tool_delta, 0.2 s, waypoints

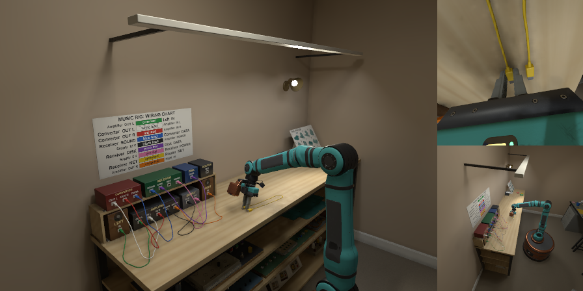R 146 718 1460, -20 97 -16, 61 0 -79, 14. Camera 733, 0 24 97, 100 1 0

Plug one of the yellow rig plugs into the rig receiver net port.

R500500499500500500486
